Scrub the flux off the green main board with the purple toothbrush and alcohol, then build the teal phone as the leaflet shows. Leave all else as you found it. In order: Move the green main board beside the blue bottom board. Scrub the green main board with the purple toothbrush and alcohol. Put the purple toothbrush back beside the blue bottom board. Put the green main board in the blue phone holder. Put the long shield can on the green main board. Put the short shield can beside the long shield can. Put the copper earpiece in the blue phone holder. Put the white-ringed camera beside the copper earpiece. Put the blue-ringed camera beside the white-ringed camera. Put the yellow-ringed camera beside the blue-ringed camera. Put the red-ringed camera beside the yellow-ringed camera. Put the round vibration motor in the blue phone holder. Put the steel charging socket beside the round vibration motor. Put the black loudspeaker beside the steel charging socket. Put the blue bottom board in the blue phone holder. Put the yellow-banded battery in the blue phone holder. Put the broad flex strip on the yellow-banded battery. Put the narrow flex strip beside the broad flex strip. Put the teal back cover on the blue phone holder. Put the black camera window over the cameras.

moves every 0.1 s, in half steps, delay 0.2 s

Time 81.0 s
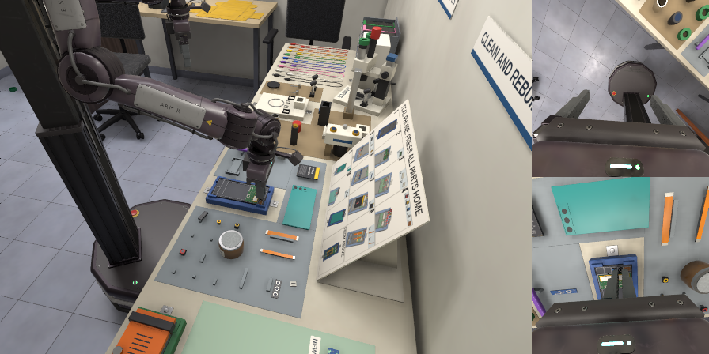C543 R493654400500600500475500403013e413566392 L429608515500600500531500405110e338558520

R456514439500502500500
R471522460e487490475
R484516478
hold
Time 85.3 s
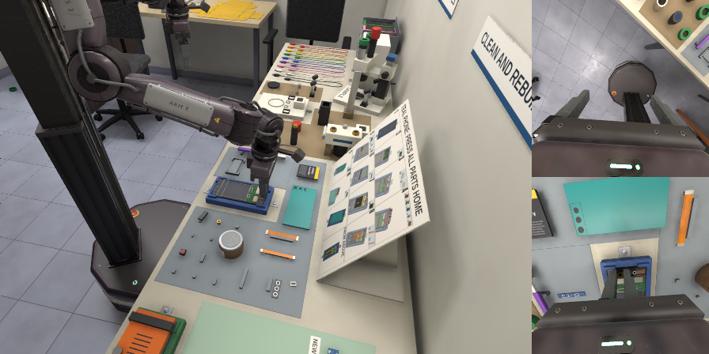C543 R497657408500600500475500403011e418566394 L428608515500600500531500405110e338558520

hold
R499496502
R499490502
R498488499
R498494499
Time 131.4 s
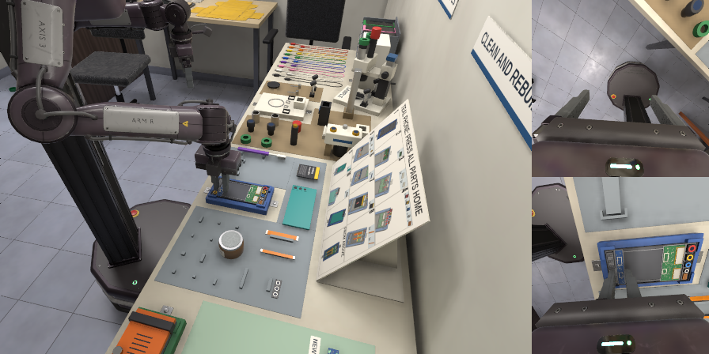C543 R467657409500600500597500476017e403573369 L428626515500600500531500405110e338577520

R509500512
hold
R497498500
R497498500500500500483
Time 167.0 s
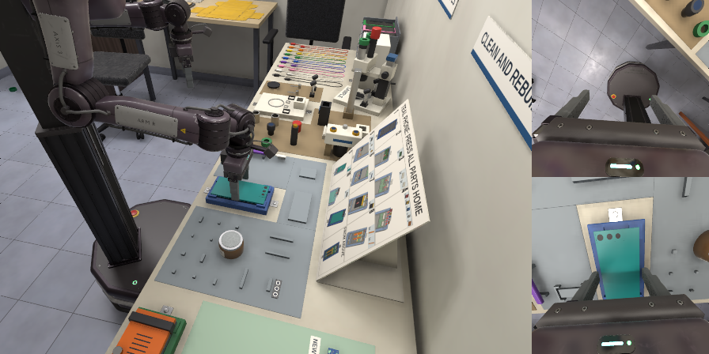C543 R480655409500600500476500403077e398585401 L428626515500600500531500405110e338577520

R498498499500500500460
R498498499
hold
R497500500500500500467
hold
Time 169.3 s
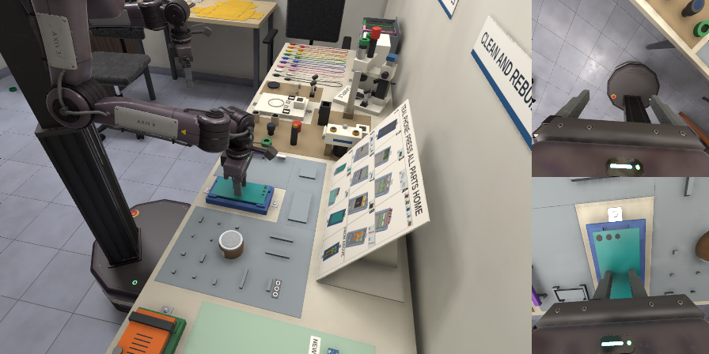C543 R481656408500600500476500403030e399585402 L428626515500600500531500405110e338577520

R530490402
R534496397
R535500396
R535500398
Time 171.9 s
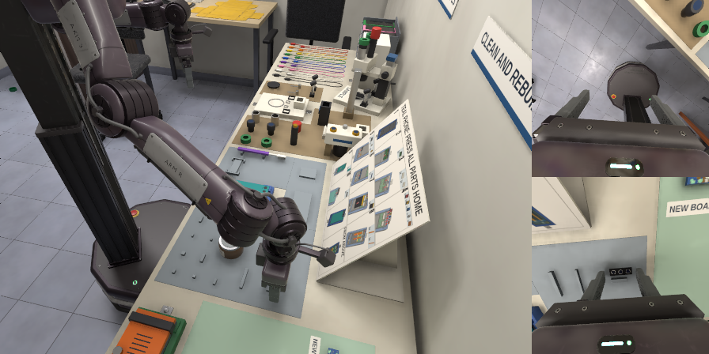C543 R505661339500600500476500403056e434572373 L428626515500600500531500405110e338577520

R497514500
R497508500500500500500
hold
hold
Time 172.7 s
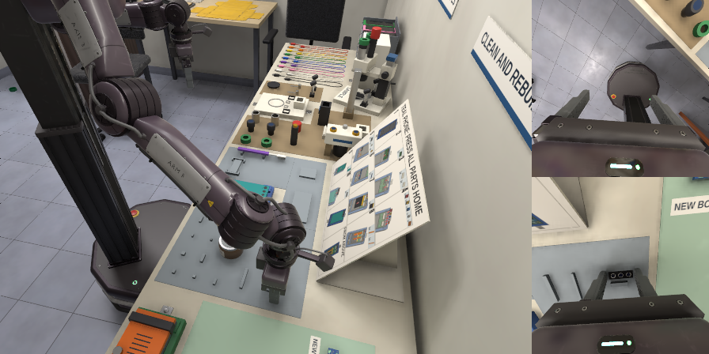C543 R505664339500600500476500403050e436571373 L428626515500600500531500405110e338577520

R497500500500500500497
hold
R497500500500500500497
hold
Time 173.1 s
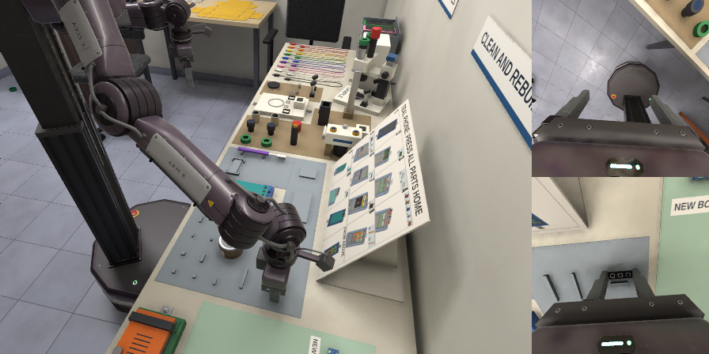C543 R505664339500600500476500403044e436571373 L428626515500600500531500405110e338577520

hold
R496478512
R494458528
R491460561
R487476596
R485486612
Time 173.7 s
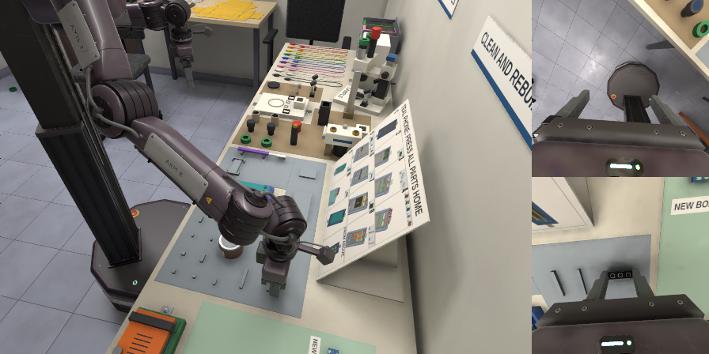C543 R505660341500600500476500403043e433573375 L429626515500600500531500405110e338577520

R485488615
R485490615
R485490612
R485490612
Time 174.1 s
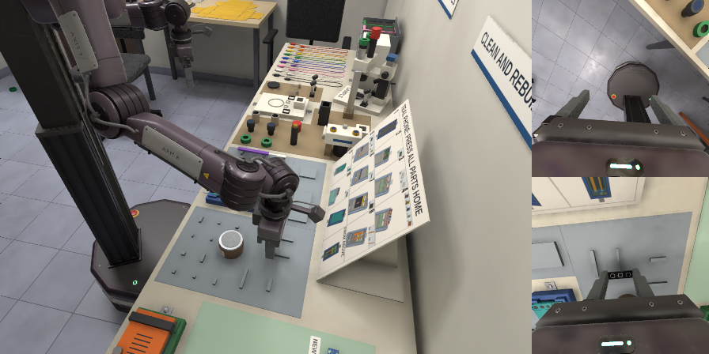C543 R502656363500600500476500403043e424581387 L428626515500600500531500405110e338577520

R486488613
R486488610
R487492606
R490504585
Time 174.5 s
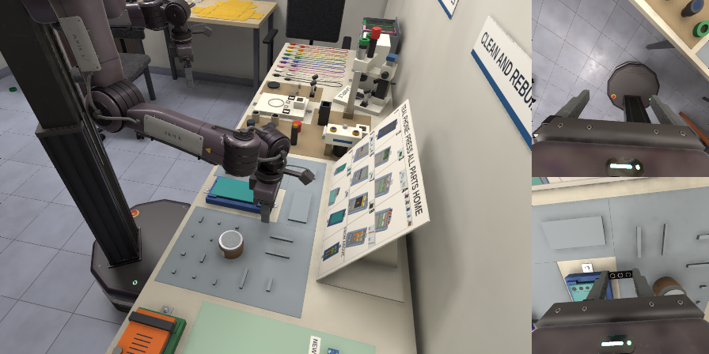C543 R499654388500600500476500403043e417585399 L428626515500600500531500405110e338577520

R490514558
R494512528
hold
hold
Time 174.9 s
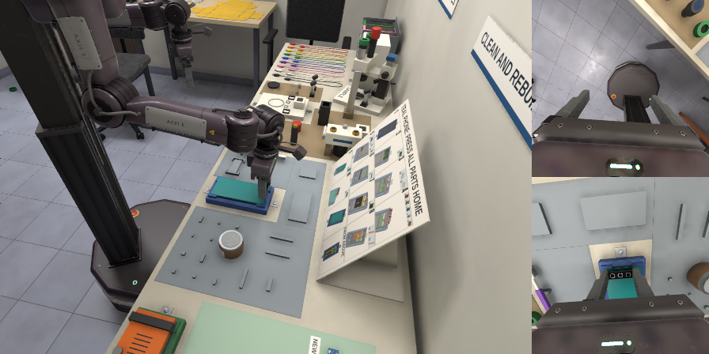C543 R497654407500600500476500403043e413586403 L428626515500600500531500405110e338577520

hold
R500502500
R500504500
R500504500
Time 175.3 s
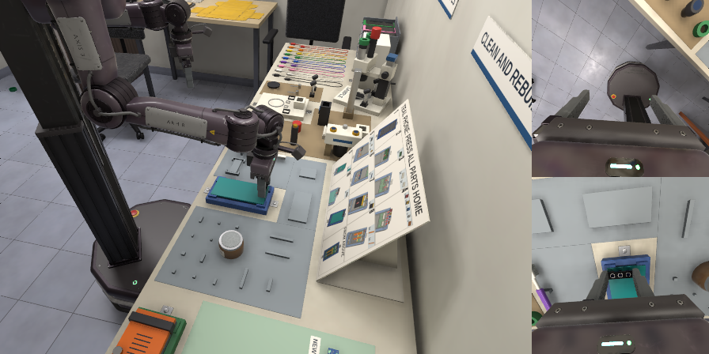C543 R497655408500600500476500403043e413586403 L428626515500600500531500405110e338577520

R500502500
hold
hold
R499500502500500500505
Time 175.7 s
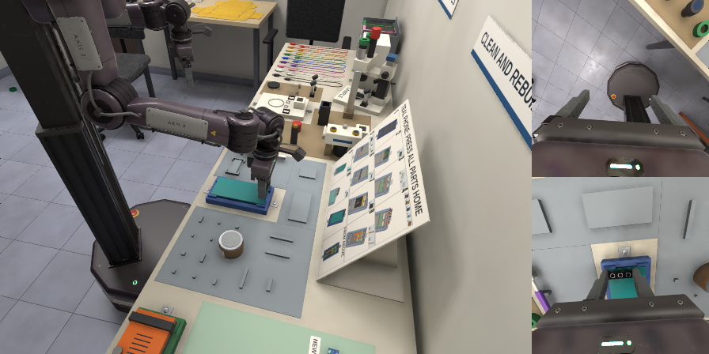C543 R497656408500600500476500403043e414586402 L428626515500600500531500405110e338577520

hold
hold
hold
R497496500
R497490500
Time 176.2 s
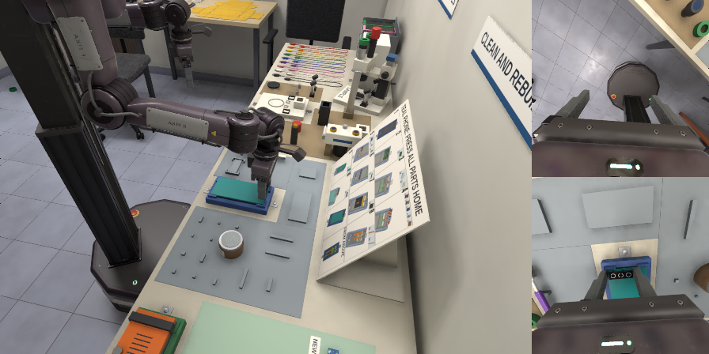C543 R497656408500600500476500403048e414586402 L428626515500600500531500405110e338577520

R497486500
hold
R497498500
hold
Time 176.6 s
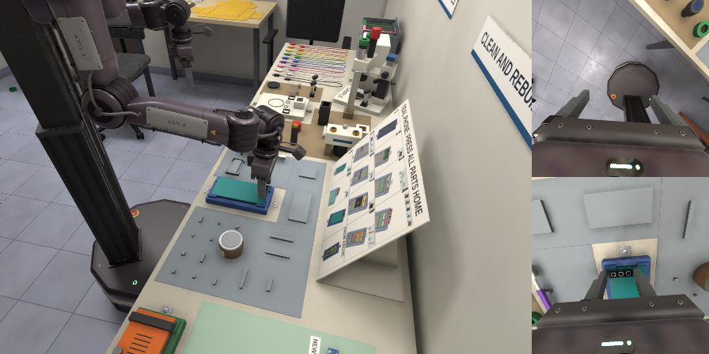C543 R497655408500600500476500403048e414586403 L428626515500600500531500405110e338577520

R497500500500500500460
R497498500501500498460
R498498499501500498460
hold
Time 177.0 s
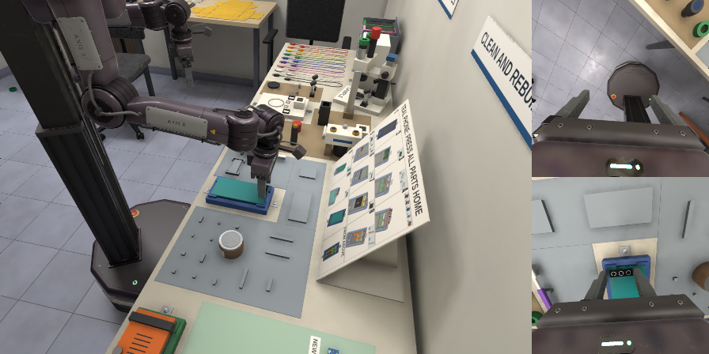C543 R497655408500600500476500403048e413586403 L428626515500600500531500405110e338577520

hold
R497498500498500499460
hold
hold
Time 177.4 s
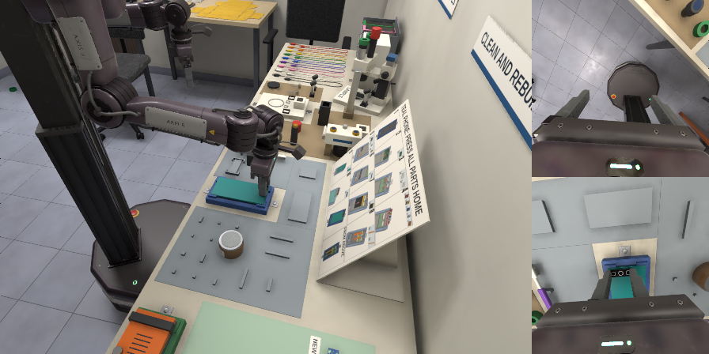C543 R497655408500600501476501403026e413586403 L428626515500600500531500405110e338577520

hold
hold
hold
hold
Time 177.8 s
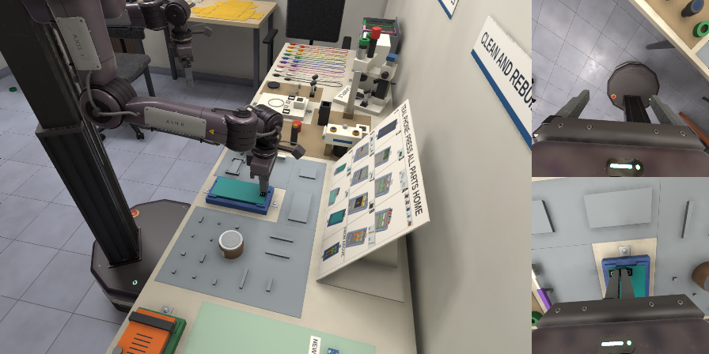C543 R497655408501600500476500403000e413586403 L428626515500600500531500405110e338577520

R499500502
R497504500
R498508499
R497512500
R499512502
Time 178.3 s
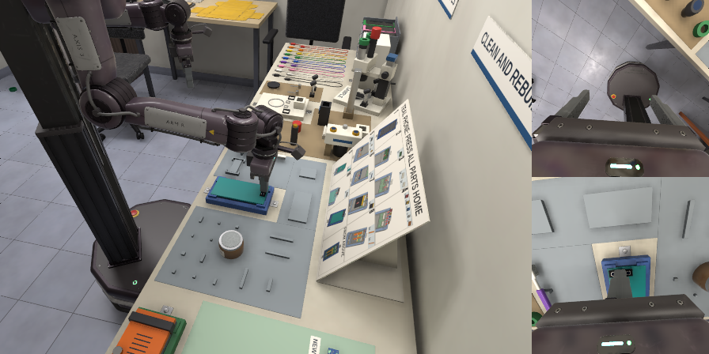C543 R497656408501600500476500403000e413586402 L428626515500600500531500405110e338577520

R497514500
R497516500
hold
hold
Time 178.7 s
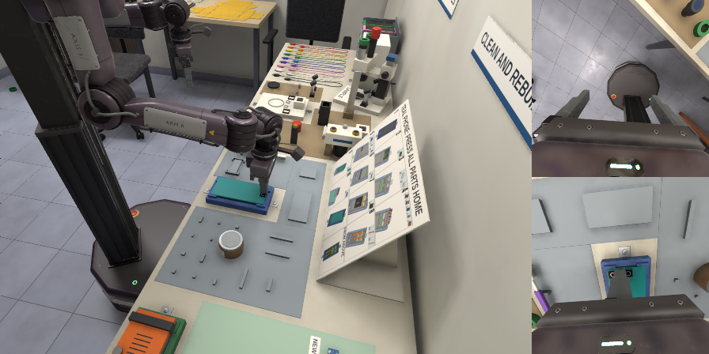C543 R497656408501600500476500403000e413586401 L428626515500600500531500405110e338577520

R499496502
R499482502502500501500
R500480500
R497488500e487502520
Re481502521
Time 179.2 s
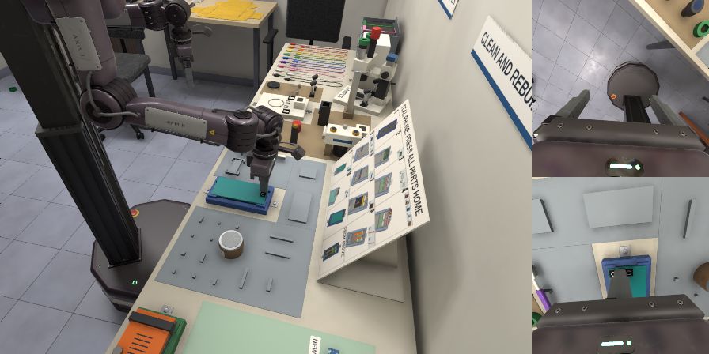C543 R497655408500600500476500403000e413586403 L429626515500600500531500405110e338577520

Re485500516
Re487500510
Re489500511
hold
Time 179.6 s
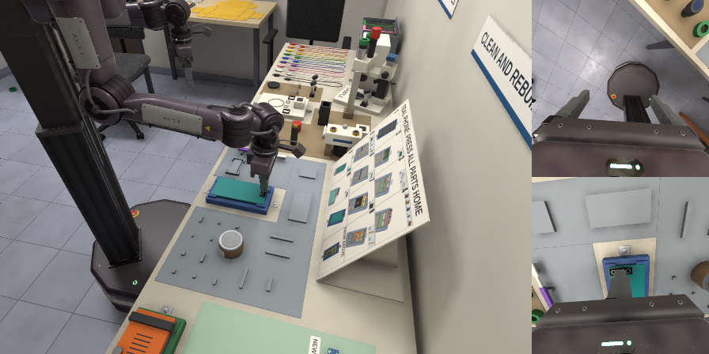C543 R497654408500600501476501403000e410587407 L428626515500600500531500405110e338577520

Re491500508
R497498500500500500540
R494482501500500500540
R497458498498500499540
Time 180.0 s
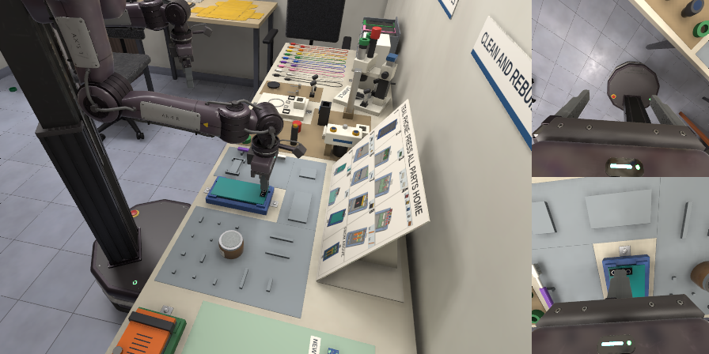C543 R497654408500600501476501403000e408587410 L428626515500600500531500405110e338577520

R493436500498500496540
R483418502497500490540
R466412504497500485540e441494495
R451418505496500482540e423488486
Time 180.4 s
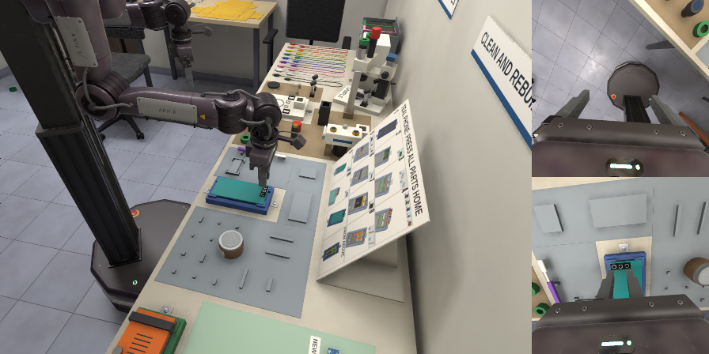C543 R496645408502600500476500403029e406587412 L428626515500600500531500405110e338577520

R434436507495500484540e411480482
R423456509495500486538
R428472508
R441482508
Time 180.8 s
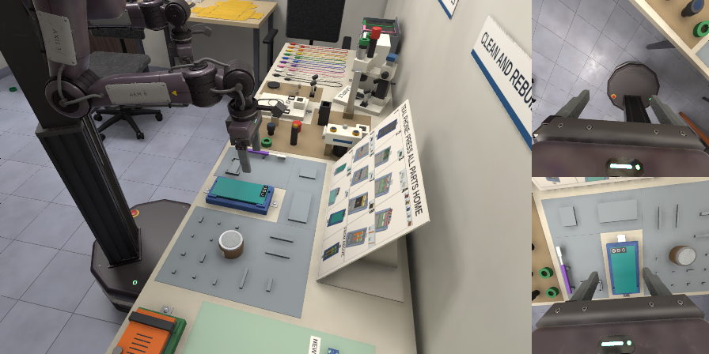C543 R487628409514599497476500403087e389584410 L428626515500600500531500405110e338577520

R466490504500500500500
R488496503
hold
hold
